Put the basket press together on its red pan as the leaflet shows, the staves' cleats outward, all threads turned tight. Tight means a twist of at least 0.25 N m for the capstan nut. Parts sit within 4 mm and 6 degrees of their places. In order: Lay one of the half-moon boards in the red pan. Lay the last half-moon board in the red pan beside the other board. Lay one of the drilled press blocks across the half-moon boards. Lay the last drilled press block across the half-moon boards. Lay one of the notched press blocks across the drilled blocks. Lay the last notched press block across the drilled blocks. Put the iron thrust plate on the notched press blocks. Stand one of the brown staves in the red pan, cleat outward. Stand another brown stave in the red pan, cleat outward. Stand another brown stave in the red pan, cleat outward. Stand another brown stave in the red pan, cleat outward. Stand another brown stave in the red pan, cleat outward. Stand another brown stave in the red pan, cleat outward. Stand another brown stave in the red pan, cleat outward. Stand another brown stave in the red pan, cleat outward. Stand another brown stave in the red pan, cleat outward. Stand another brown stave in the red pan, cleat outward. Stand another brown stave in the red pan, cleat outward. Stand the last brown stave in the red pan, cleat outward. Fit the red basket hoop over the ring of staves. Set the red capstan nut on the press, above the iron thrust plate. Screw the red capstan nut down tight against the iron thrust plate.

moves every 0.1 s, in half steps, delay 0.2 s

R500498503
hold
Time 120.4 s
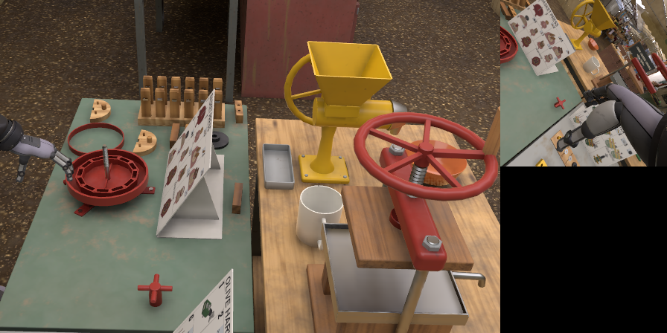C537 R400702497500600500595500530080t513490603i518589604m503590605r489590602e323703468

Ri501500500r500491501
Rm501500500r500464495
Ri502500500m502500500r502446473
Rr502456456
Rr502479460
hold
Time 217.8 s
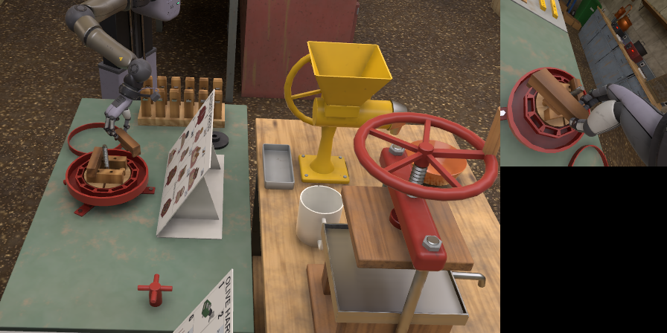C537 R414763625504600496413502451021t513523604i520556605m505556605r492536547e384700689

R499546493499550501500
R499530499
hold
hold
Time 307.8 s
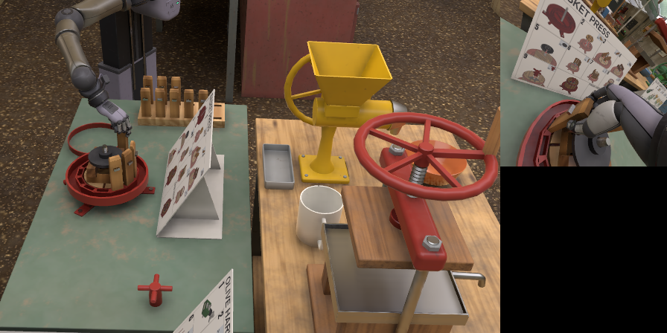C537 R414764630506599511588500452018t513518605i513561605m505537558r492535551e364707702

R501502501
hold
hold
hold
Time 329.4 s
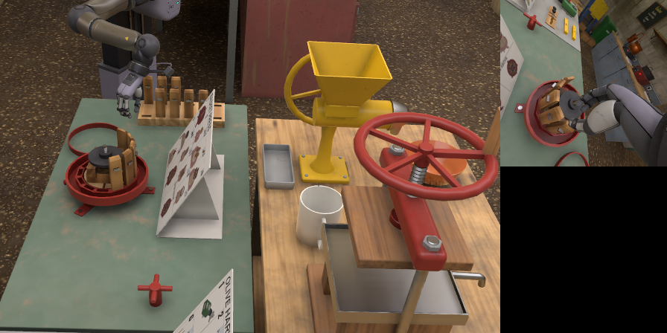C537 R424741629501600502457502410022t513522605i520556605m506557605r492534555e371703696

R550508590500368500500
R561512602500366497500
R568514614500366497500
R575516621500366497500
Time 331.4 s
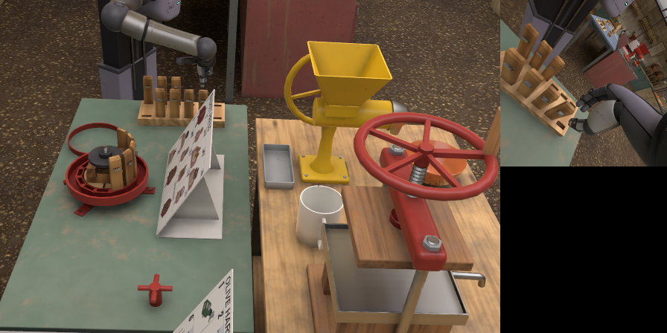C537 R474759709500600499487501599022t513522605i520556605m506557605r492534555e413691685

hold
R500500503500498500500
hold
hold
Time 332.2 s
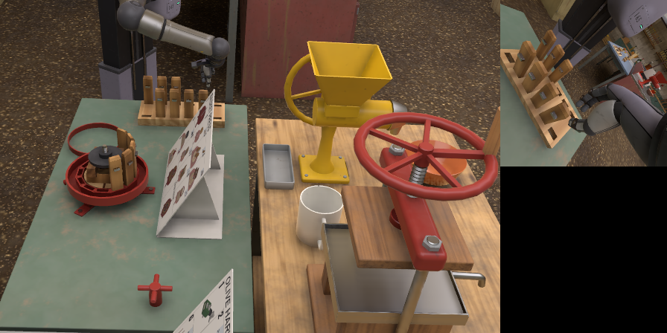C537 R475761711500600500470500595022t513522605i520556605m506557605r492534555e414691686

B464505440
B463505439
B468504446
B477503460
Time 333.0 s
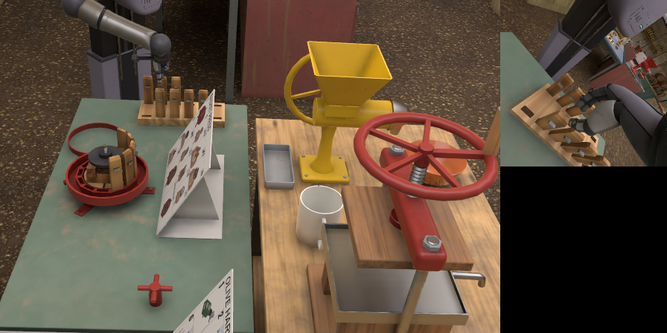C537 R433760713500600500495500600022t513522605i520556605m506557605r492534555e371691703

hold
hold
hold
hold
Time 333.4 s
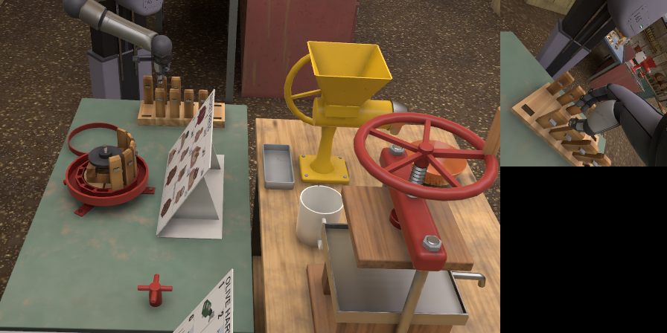C537 R434760713500600500495500600022t513522605i520556605m506557605r492534555e372691702

R501482501
R500470503t500499499i500501500m500501500
R499480501
R497508500t500499500
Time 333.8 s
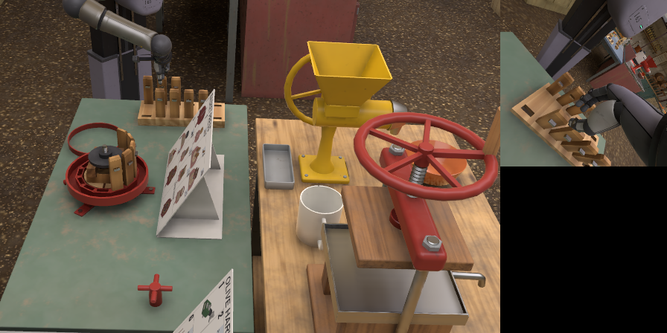C537 R434759713500600500495500600022t513522605i520556605m506557605r492534555e371690703

R497542500
R497562500
R497550500
R499528501
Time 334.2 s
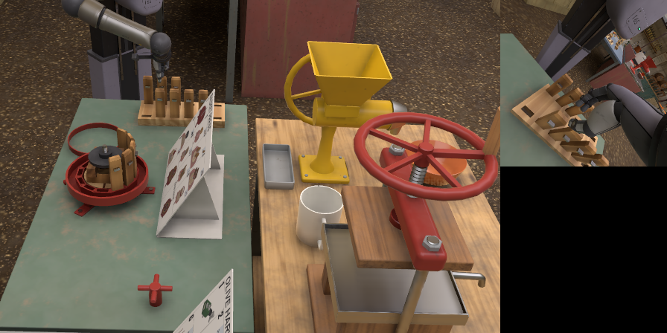C537 R434761712500600500495500600024t513521605i520557605m506558605r492534555e372691702

hold
R500502503
hold
R501500501
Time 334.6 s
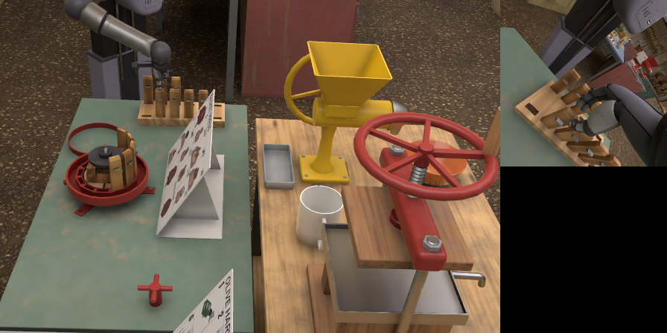C537 R434766712500600500495500600024t513521605i520557605m506558605r492534555e373693702

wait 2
R501512501500502500500t500503499i499500500m500499499
R500528503r500500499
R500540503t500502500m500499500r500500501
R500542503497502500500t500501500r500500499
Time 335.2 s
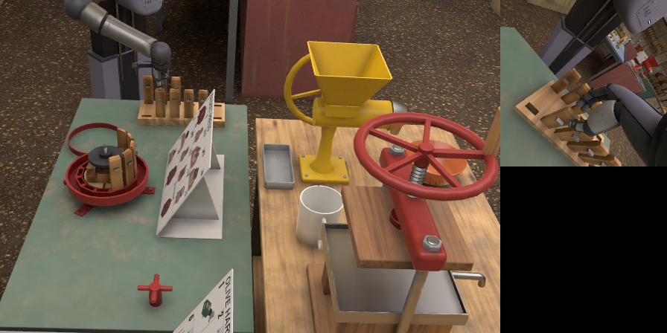C537 R434767712500600500495500600022t513522604i520557605m506557605r492534555e373693702

R500530503t500501500
Rr500500498
R501504501500500500500i500499500
Rt500502500i500498500m500497500r500500501
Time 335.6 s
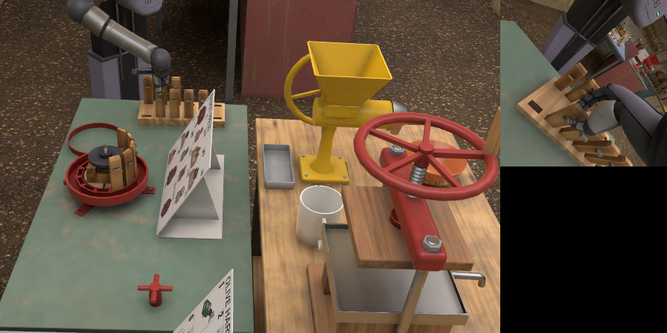C537 R434774712500600499496501600020t513524604i519557605m506556605r492534554e374695702

Rt500503500i500496500m500495500r500500502
hold
Rt500503500i500496500m500495500
Rt500503500i500496500m500495500
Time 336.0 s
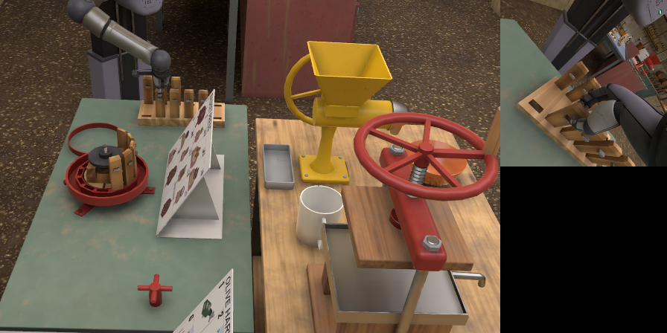C537 R434774712500600500496500600015t513526604i519555605m506553605r492534555e375695702

Ri500496500m500495500
Rt500498500i500496500m499500500
Ri500496500
Ri500495500m500501499
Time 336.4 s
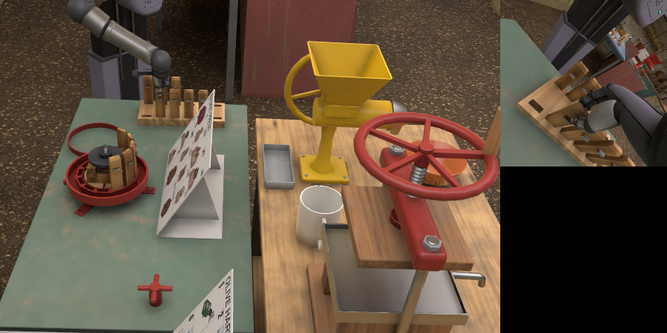C537 R434774712500600500496500600010t513527604i519550605m506549606r492534556e375695702

Rt500503500i500500499m500498500
Ri500501500r500500499
Rm500498500r500500498
Rt500503499m500498499
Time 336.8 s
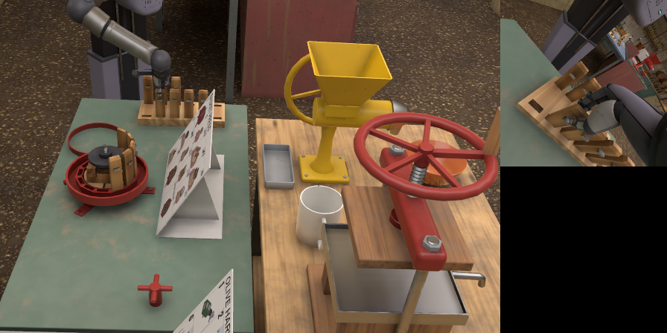C537 R434774712500600500496500600010t513525605i520548605m505549605r492534556e375695702

Ri500499499
hold
hold
hold
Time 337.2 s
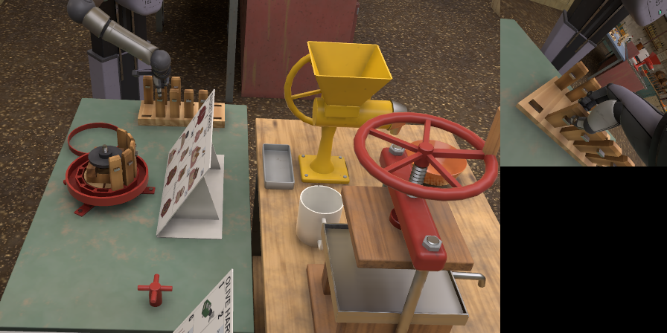C537 R434774712500600500496500600009t513526604i520549605m505549605r492534554e375695702

hold
hold
R499498501
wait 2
R500498503
hold
R500498503
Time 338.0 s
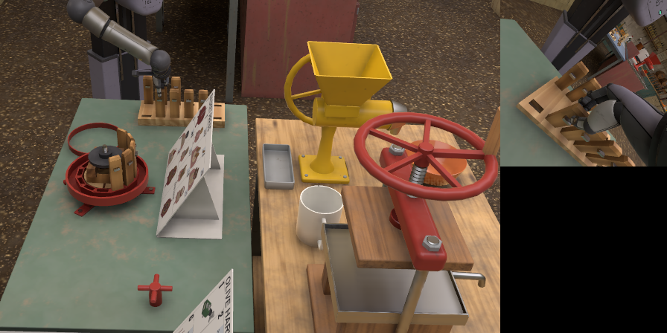C537 R434774712500600500496500600009t513526604i520549605m505548605r492534554e375695702

hold
R500494503
R500488503
R500478503
R500470503
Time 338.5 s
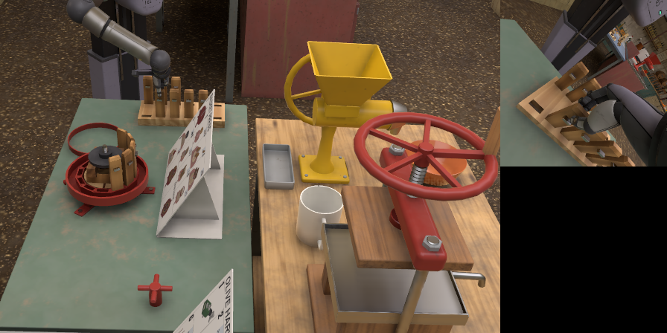C537 R434774712500600500496500600009t513526604i520549605m505548605r492534554e374695702

R501454501
R500434500500502500500
R495420486500520500500e456482508
R486418461500550500500e433492513
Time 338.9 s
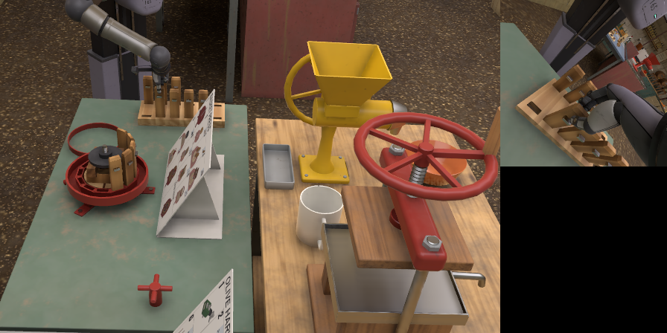C537 R433768712500600500496500600009t513526604i520549605m505548605r492534554e372692702

R473430432500584500500
R465446408500610500500
R460458391500628500500
R457464379500636500500
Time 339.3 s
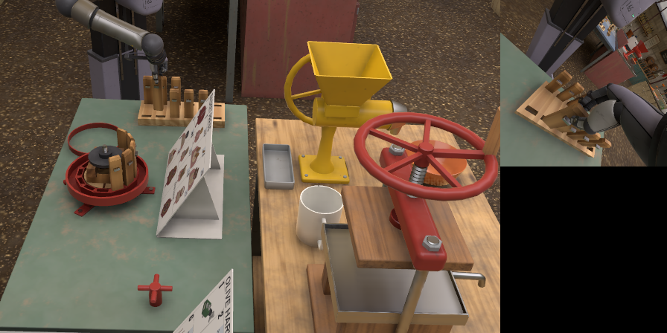C537 R431756705500600499526501597009t513526604i520549605m505548605r492534554e359691705

R455466371500638500500
R452468362500640500500
R453468356500640500500
R451468355499640499500
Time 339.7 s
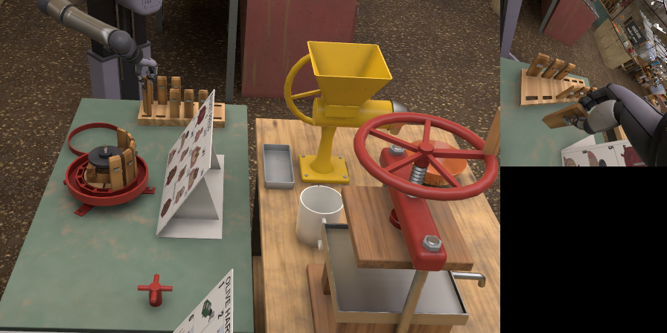C537 R424750685499600500585501552009t513526604i520549605m505548605r492534554e344695712

R453468359499640499500
R454468369499640499500
R457470382497640500500
R459472396497640500500
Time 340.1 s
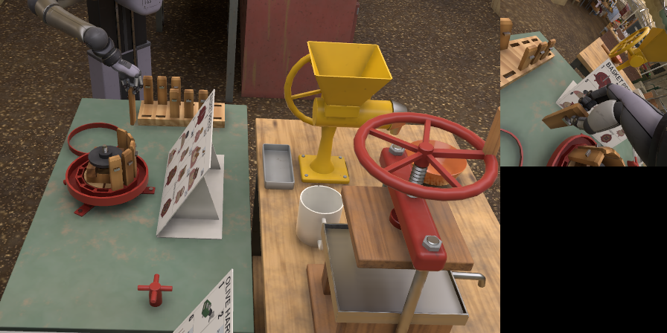C537 R415745661499600501597501475009t513526604i520549605m505548605r492534554e339698716

R462474408497638500500
R464476416496636501500
R469486431496618501500
R478500449496588501500
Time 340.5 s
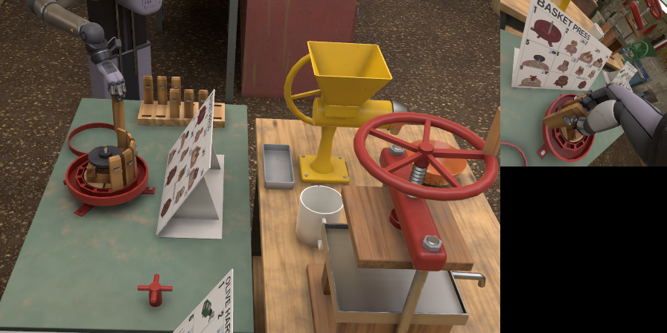C537 R408741644500600502551501414009t513526604i520549605m505548605r492534554e341695714

R489508470497556503500
R495508486
hold
hold
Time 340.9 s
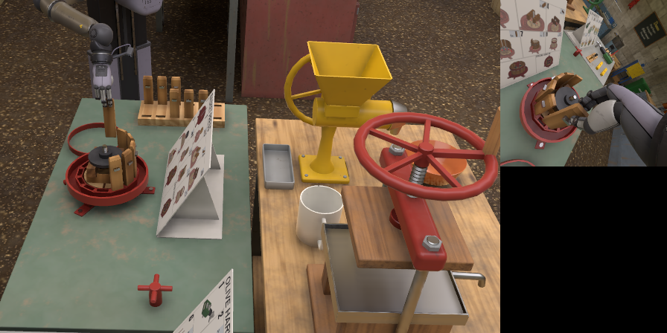C537 R404741636501600500505500400009t513526604i520549605m505548605r492534554e347692711

hold
hold
hold
hold
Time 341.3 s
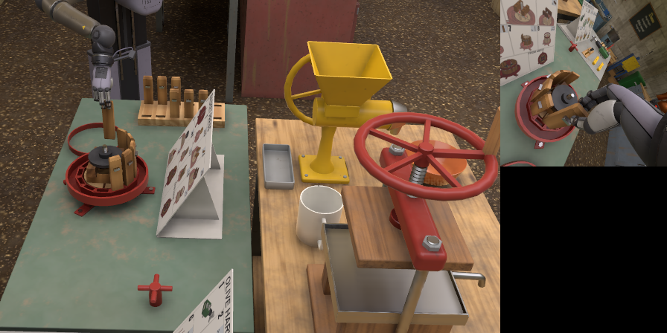C537 R404742635500600500502500400009t513526604i520549605m505548605r492534554e347692710

R502532493499496499500e504512496
R502566485500494497500
R499590484
R502586490
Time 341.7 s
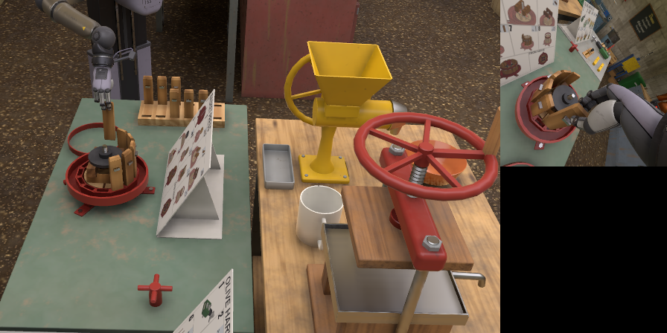C537 R404746634500600500504500400009t513526604i520549605m505548605r492534554e348693710

R501560499
hold
R500512503
R500508503
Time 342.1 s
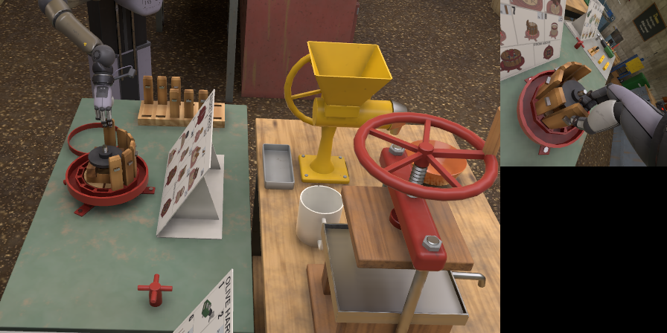C537 R404758633501600500505500400009t513526604i520549605m505548605r492534554e351694709

R500510503
R501510501
R501510501
R501510501
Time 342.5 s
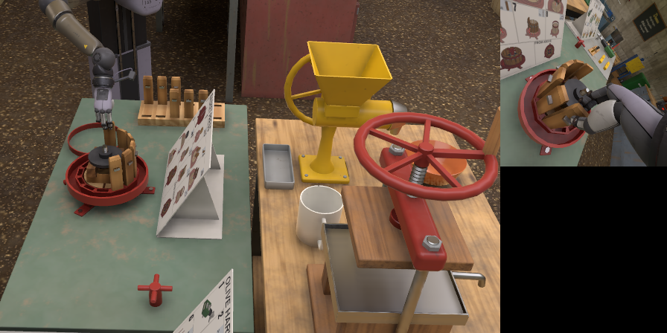C537 R404760633501600500505500400009t513526604i520549605m505548605r492534554e351694708

R500508503
hold
hold
hold
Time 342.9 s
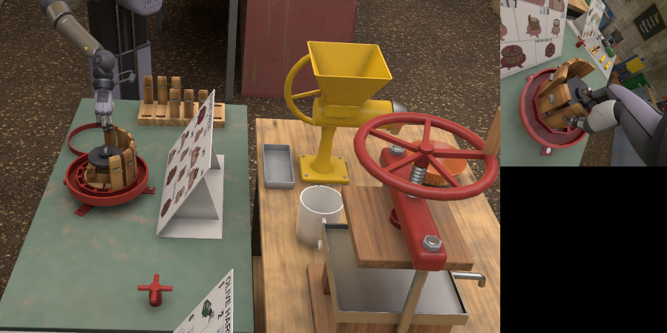C537 R404761633501600500505500400009t513526604i520549605m505548605r492534554e352695708

hold
R500510503
R500518503
R501518501
R501510501
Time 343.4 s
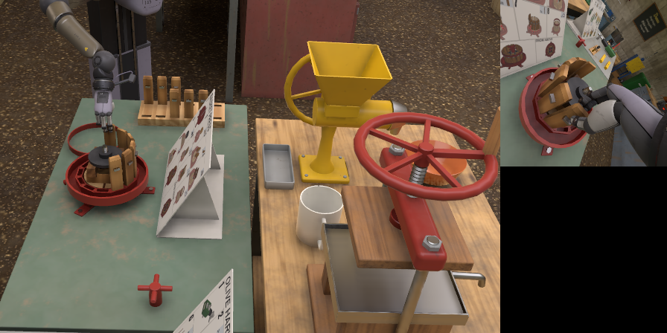C537 R404763633501600500505500400009t513526604i520549605m505548605r492534554e352695708

Rt500501500m500499500
Rt500499500i500501500m500501500
Rt500498500i500503500m500502500
Rt500496500i500504500m500504500
Rt500495500i500505500m500505500
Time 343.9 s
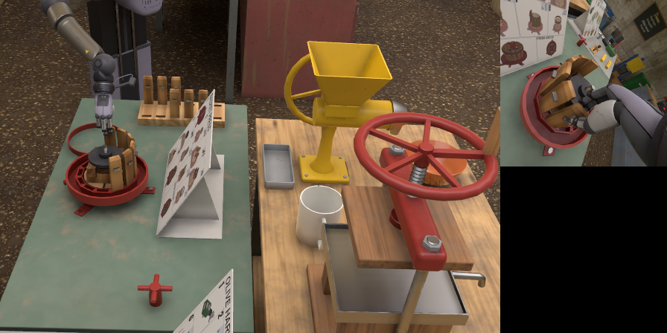C537 R404764633501600500505500400011t513526604i520550605m505549605r492534554e352695708

Rt500498500i500504500m500506500r500500501
Rt500499500i500503500
hold
Rr500500501
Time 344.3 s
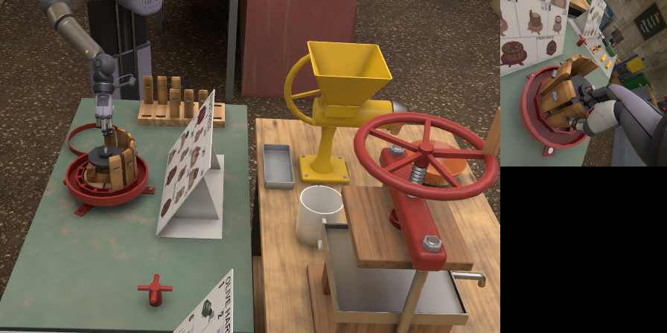C537 R404764633501600500505500400020t513522604i520555605m505555605r492534554e352695708

hold
Ri500501501
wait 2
R501458501
R503416503500498500500
R505372509500492500500
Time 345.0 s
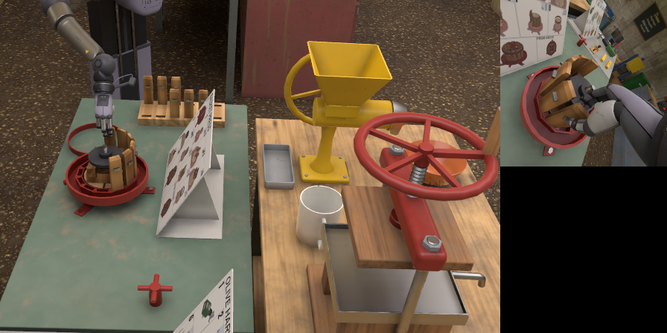C537 R404763633501600500505500400022t513522604i520557606m505556605r492534555e352695708

R509356519500480500500
R525368542500450500500
R541396568500420500500
R555436593501390501500
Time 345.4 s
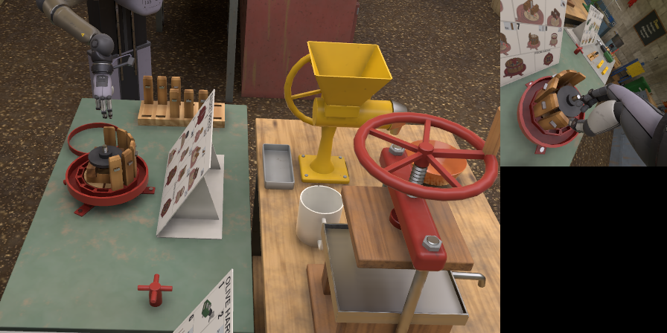C537 R406742635501600500515500401022t513522604i520557606m505556605r492534555e347693711

R565466606500374500500m500501500
R571490616500364500500
R577502622499362499500
R581510630499360499500
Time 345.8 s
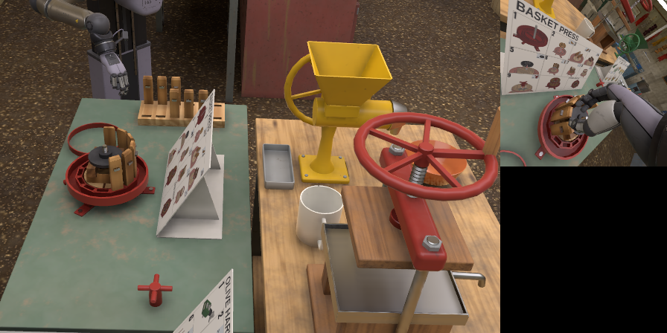C537 R415734651500600501572501431022t513522604i520557606m505557605r492534555e341695714

R580518635500360497500t500499500i500501500
R581524640501360499500e549480471
R581530642501360499500
R579536642501360499500
